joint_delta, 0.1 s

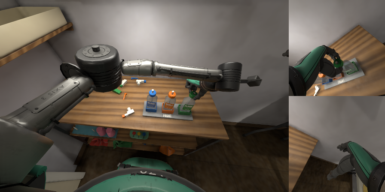R joints 68 88 -40 97 80 -77 18, 490 -498 351, 0 0 -100, 99 -17 0, 96, tips 15 -12 123, 21 106 124, 4 106 125, -13 107 122, -28 104 102. L joints 93 -10 -94 81 50 -90 96, 451 -195 181, 0 0 -100, -100 -6 0, 28, tips 17 -25 124, 25 -67 126, 6 -67 125, -10 -43 56, -22 -42 51. Torso joints 260. Base. Camera 127 9 546, 62 8 -78, 11 -99 -1

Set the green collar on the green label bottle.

R503497502498498495499500t500500500 L487554512552485581372485t501478494i497512496m500509497r500500500l501501501 T498 B500500500
